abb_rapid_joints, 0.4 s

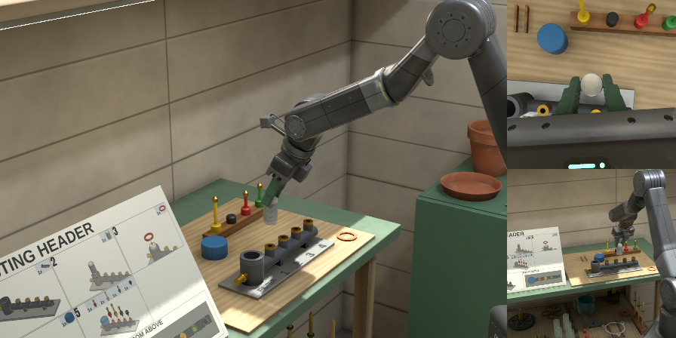R joints 36 42 76 0 35 -2, 545 -433 135, 37 -26 -89, -56 -83 1, 30. Torso joints 474. Camera 792 1131 796, -12 -93 -35, -99 14 -1
MoveAbsJ [36.1,41.8,76.1,0.3,35.1,-2.1], vmax, fine, tool0;
g_MoveTo 29.8;
Set_torso [473.8];

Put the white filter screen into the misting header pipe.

MoveAbsJ [27.7,38.1,78.9,0.9,36.0,-2.4], vmax, fine, tool0;
g_MoveTo 24.0;
